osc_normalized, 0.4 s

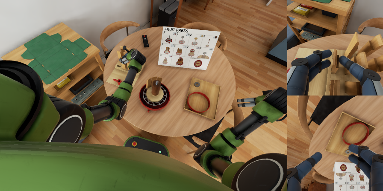R 491 -440 1000, 30 12 -95, -38 93 0, 55, tips 0 -36 145, 12 36 147, -12 35 147. L 679 361 877, 8 75 -65, 99 -11 0, 15, tips 0 16 145, 12 -16 147, -12 -16 146. Base. Camera 92 17 1619, 41 12 -91, 29 -96 0

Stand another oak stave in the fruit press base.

[0.000, 0.000, 0.000, 0.000, 0.000, 0.000, 0.13, 0.000, 0.000, 0.000, 0.000, 0.000, 0.000, 0.000, 0.000, 0.000, 0.000, 0.002, -0.006, 0.000, 0.000, 0.000, 0.89, 0.000, -0.025, -0.001, 0.000, 0.028, 0.000, 0.000, 0.026, 0.000, 0.000, 0.000, 0.000]
